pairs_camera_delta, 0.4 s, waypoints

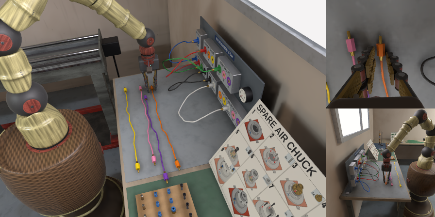R -59 -110 1214, 5 70 72, 99 -13 6, 22. Base. Camera 1506, -9 -74 -66

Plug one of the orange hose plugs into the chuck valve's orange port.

position x=+0 y=+4 z=+4 grip=-22 | base forward=+0 left=+0 turn_left=+0.0
